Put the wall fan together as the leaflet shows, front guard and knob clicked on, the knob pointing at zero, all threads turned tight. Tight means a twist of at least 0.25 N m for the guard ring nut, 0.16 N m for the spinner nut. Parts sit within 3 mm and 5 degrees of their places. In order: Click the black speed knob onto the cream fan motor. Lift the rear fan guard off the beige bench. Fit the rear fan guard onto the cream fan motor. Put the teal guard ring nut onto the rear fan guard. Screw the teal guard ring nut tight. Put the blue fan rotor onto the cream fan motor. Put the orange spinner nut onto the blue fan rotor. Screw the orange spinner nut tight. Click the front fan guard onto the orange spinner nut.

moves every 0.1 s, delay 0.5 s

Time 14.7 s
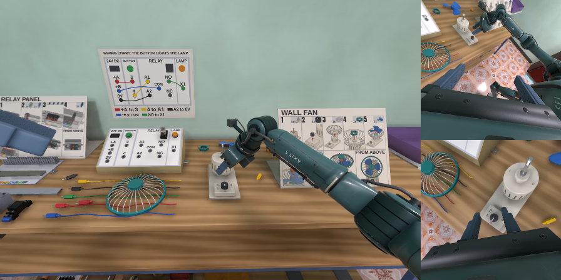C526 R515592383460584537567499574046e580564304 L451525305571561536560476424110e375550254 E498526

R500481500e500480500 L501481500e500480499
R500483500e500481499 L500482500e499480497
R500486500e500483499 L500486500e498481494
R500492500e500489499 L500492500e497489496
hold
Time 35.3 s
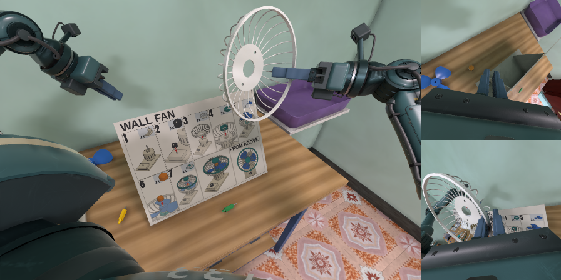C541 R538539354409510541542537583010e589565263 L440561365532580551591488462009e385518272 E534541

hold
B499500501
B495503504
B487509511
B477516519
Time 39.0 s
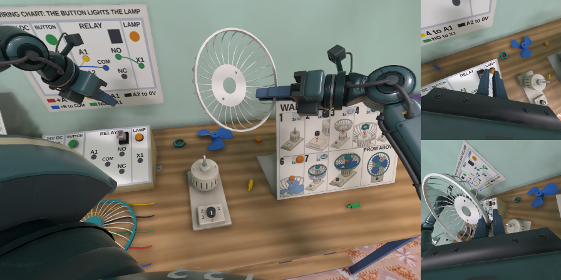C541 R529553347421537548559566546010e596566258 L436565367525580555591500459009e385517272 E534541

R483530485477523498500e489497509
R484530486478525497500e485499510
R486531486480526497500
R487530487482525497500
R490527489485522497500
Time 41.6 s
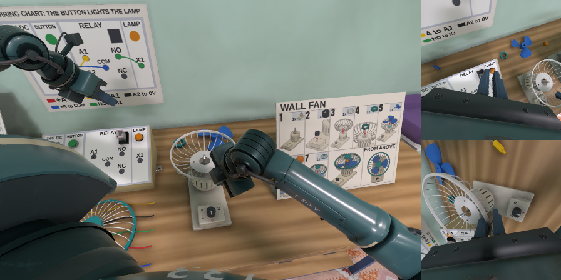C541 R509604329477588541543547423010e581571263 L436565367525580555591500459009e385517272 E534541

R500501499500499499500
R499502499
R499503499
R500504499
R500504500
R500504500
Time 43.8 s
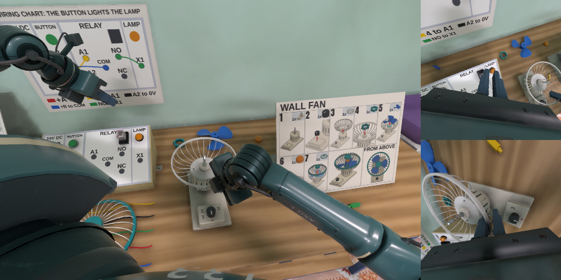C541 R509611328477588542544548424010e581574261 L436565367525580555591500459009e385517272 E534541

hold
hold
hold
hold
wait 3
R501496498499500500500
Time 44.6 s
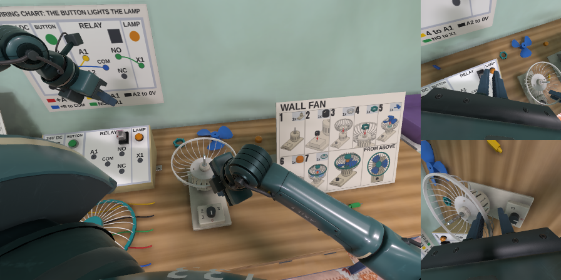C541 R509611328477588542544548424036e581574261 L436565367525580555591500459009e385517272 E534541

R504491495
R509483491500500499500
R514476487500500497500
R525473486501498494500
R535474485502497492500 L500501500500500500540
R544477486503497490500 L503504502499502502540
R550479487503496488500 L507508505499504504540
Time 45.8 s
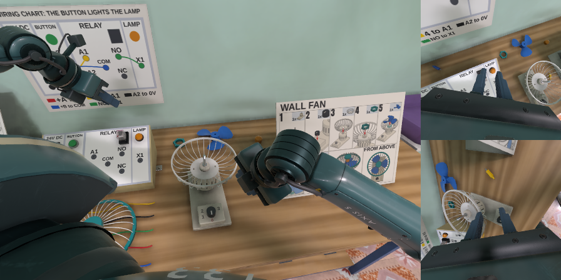C541 R531593319489589544555542428036e598565257 L437567368525581554590502456031e385517274 E534541

R557493492501496487500 L520521516495514510500
R556494492501496487500e524485468 L520521516495515510500
R557494492501496486500e522484467 L521522516495515510500
R556494492500497487500e518487468 L520521515494515509500
R556494492500497487500e516489467 L520522515494515508500
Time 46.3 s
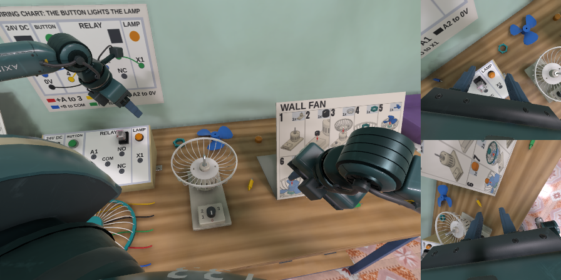C541 R561586313508588548570529434036e615556243 L447578376519589541575514435067e390524295 E534541

R554494492499497487500e513488470 L520522515494516508500
R549493492499497488500 L519523514494516508500
R537494494500498491500 L518524514494516507500
R524496496500499494500 L518525513493516506500
R512498498 L517526512493516506500
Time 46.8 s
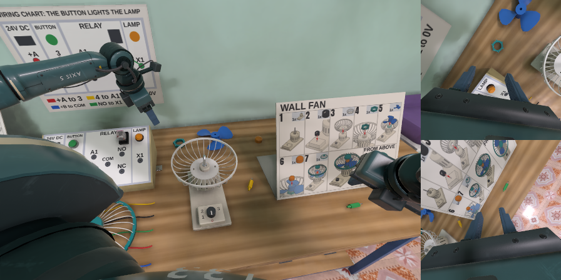C541 R595583308527582550580509441036e627549225 L459590386512596525547517413067e401538314 E534541

L516526512493516505500
L514525510493515505500
L513524509494514504500
L509519506495511503500
L505512504497507502500
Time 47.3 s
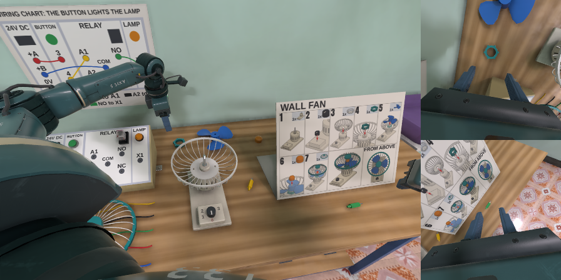C541 R609580306536579550582499443036e630546215 L467602392506599511520510402067e418551327 E534541

L502505502499504501500
hold
L500500500
hold
hold
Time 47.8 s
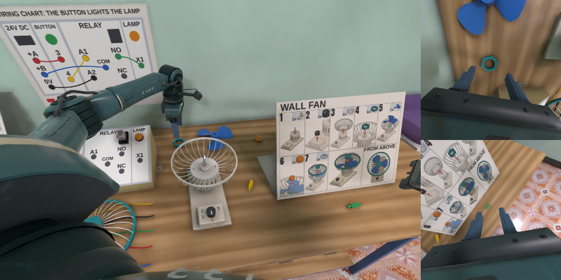C541 R609580306536579550582499443036e630546215 L473613397500600500497500400067e433556334 E534541

hold
L500500501
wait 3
L499506501
L498513501500499500500
L497522500
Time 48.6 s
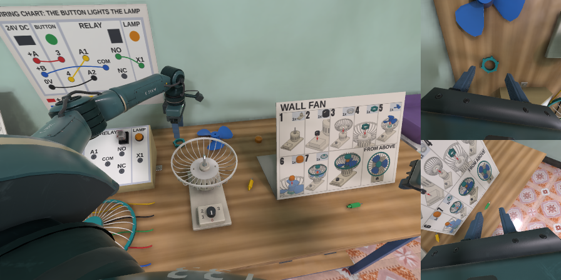C541 R609580306536579550582499443036e630546215 L473614397500600500495500400067e434556334 E534541

L497527500500499500500
L498527500
L499524500
L499516500
L500509500
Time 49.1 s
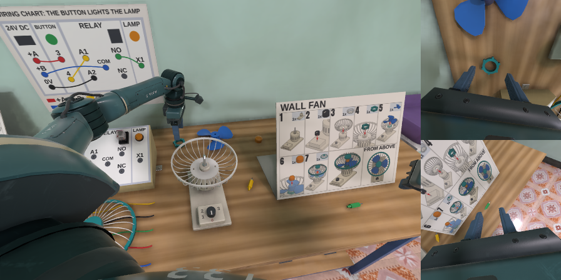C541 R609580306536579550582499443036e630546215 L472619398500600500496500400067e435558334 E534541

L500504500
hold
hold
hold
L500500500500500500460
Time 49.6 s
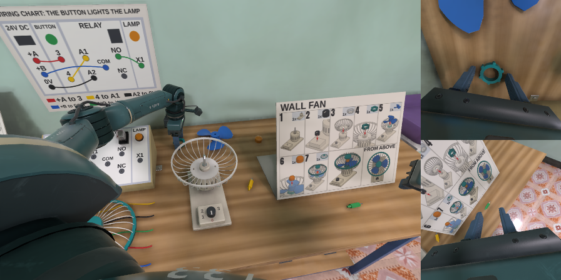C541 R609580306536579550582499443036e630546215 L472630398500600500497500400067e437562333 E534541

L500500500500500500460
L500500500500500500460
L500500500500500500460
L500500500500500500460
L500500500500500500490
L500500500500500500490
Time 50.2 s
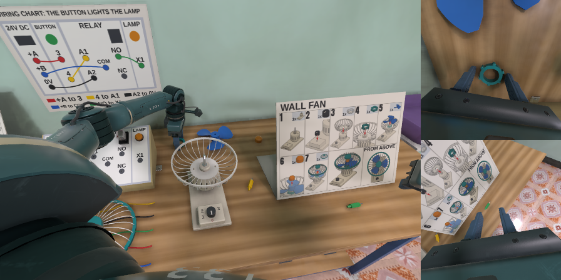C541 R609580306536579550582499443036e630546215 L472630398500600500497500400056e437562333 E534541

L500500500500500500490
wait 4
L500493500500499500500
L501484499500497500500
L502472498501493500500
L503463496500489500500
L504452492500483500500
L507445487500477500500
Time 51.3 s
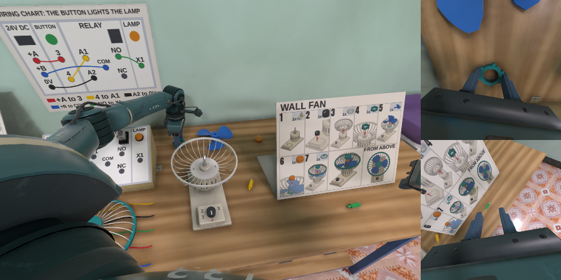C541 R609580306536579550582499443036e630546215 L472628398500600500498500400045e436562333 E534541

L510444480500473501500
L514447474499470500500
L518454467499468500500
L522461461500468500500
L525472454500468501500
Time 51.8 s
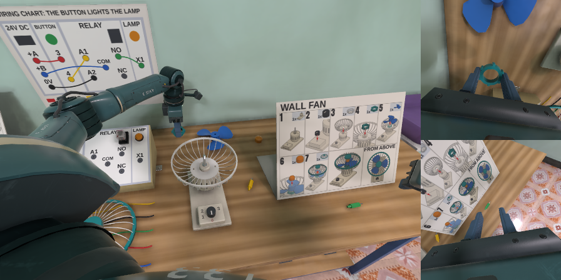C541 R609580306536579550582499443036e630546215 L474607394500600501524501403045e430554333 E534541

L527484450499468500500
L527497450499468500500
L527508450499469500500e503502501
L524515457499473500500e501499501
L519517466500478500500
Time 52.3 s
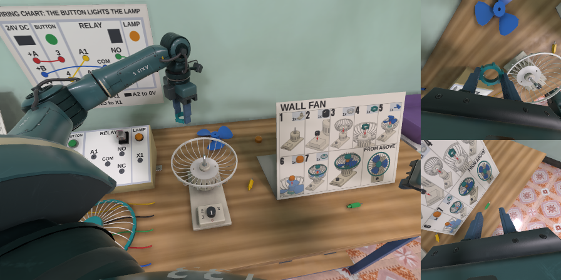C541 R609580306536579550582499443036e630546215 L484584374500600501574501432045e425549332 E534541

L513516476500485500500
L508513485499490500500
L504507493499495499500
hold
hold
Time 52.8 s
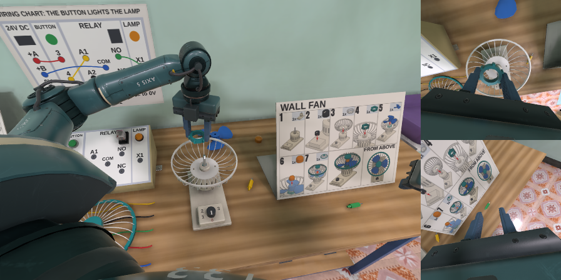C541 R609580306536579550582499443036e630546215 L497588350500600501598500479045e427550332 E534541

hold
L501503500
L501507500
L501512499501500500500
L501515499
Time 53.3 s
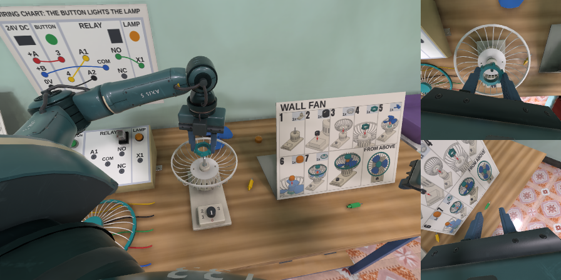C541 R609580306536579550582499443036e630546215 L499591346500600500599500488045e427552332 E534541

L501517499
L501519499
L501518500
L500515500
L499511500
L499507500
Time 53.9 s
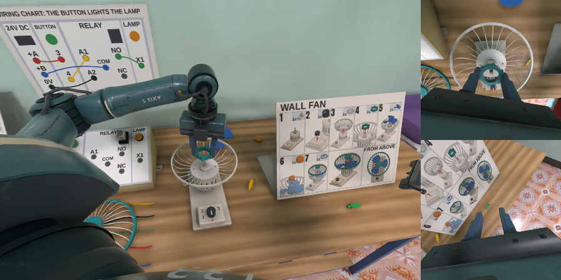C541 R609580306536579550582499443036e630546215 L500598346500600501599500488045e427554331 E534541

L500503500
hold
hold
hold
hold
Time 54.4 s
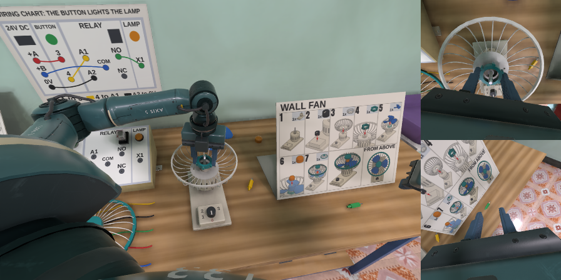C541 R609580306536579550582499443036e630546215 L500605346500600501599500488045e427556331 E534541

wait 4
L501501500
L501503500
L500504500501500501500
L499504500
L500503500500500500500
L500503500
L500500500
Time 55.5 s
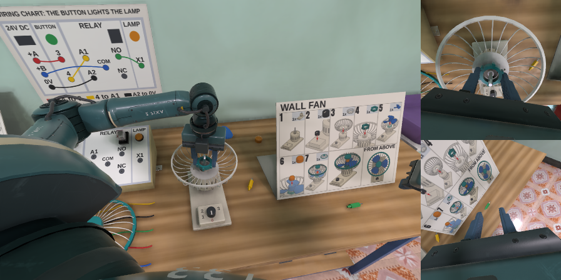C541 R609580306536579550582499443036e630546215 L500606346500600501599500488045e427557331 E534541

hold
hold
hold
hold
hold
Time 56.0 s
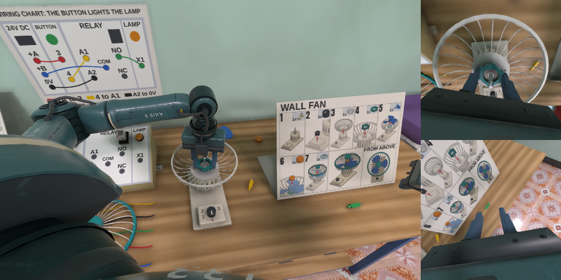C541 R609580306536579550582499443036e630546215 L500607346501600501599499488045e426557330 E534541

L500500500500521501500
L500500500500542502500
L500500500500550502500
L500500500500550502500
L500501500500550502500
L500501500501551502500
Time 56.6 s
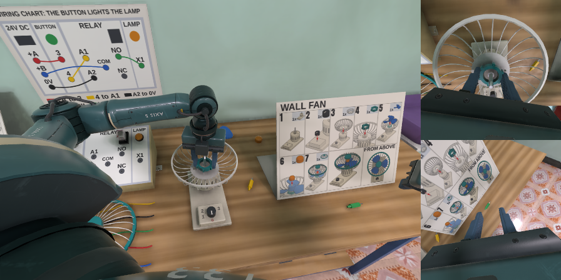C541 R609580306536579550582499443036e630546215 L500607346501600501597499475045e426557330 E534541

L500501499501550501500
L501500499501551502500
L501500499501551502500
L501500499501551501500
L500500499501550501500
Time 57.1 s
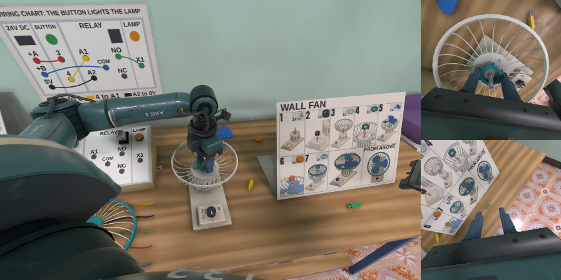C541 R609580306536579550582499443036e630546215 L500607346501600500537500407045e426555331 E534541

L500500498500550501500
L500500498500551501500
L500500498500551501500
L500500498500550501500
L499500498500550501500
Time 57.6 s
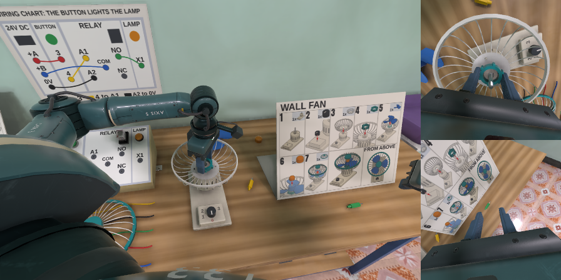C541 R609581306536579550582499443036e630546215 L500607346500600501446501416045e427554331 E534541

L499500499500551501500
L499500499500551501500e502493502
L499500499500550502500
L499500499500550502500
L499500500500551502500
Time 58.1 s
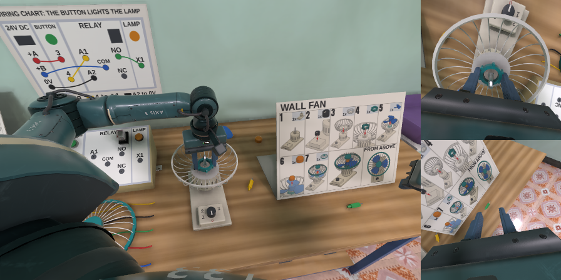C541 R609581306536579550582499443036e630546215 L500607346501600501400501505045e426553331 E534541

L499500500500547502500
L499500500500529502500
L499500500500511502500
hold
hold
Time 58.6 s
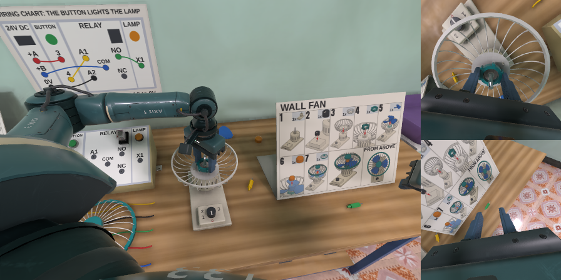C541 R609581306536579550582499443036e630546215 L500607346501600501438500579045e426551332 E534541

hold
hold
L499500500501500502517
hold
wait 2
L499499500
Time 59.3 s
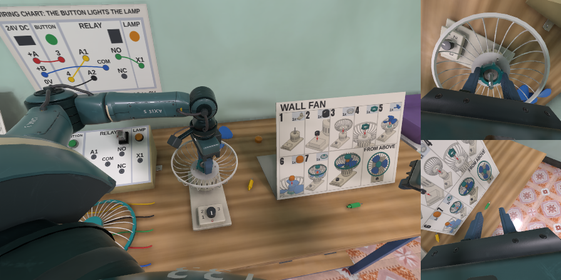C541 R609581306536579550582499443036e630546215 L500608346501600501461500592045e426551332 E534541

hold
L499499500500488500500
L499499500500467499500
L500500500500453499500
L500500500500449499500
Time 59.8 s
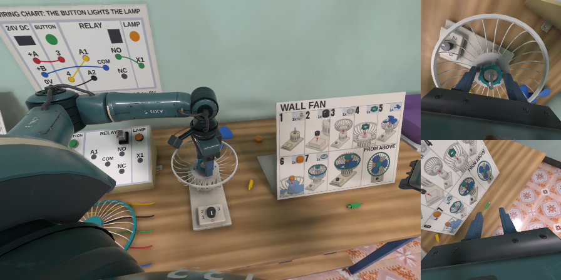C541 R609581306536579550582499443036e630546215 L500607346500600502461498592062e426551332 E534541

L500500500501449500500
L500500500501449500500
L501500500501449499500
L500500500500448499500
L500500500500449500500
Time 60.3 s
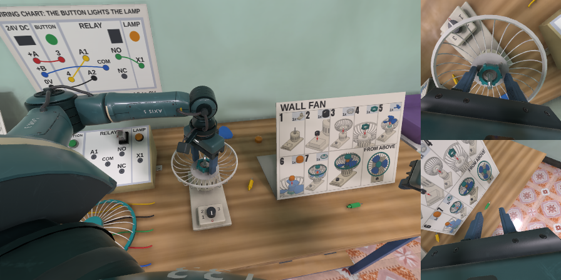C541 R609581306536579550582499443036e630546215 L499607346500600501415500553062e426552332 E534541

L500500500501448500500e499500500
L500500500501449499500
L500500500501448499500
L500500500500448500500
L500501500500449500500
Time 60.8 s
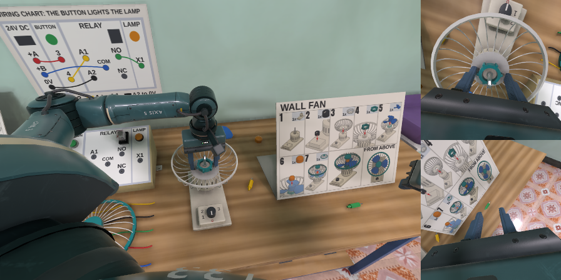C541 R609581306536579550582499443036e630546215 L499607346500600501408500460062e426553331 E534541

L500500500501449499500
L500500500501449499500
L500500500501449500500
L500500500501449500500
L500500500500448500500e500500500
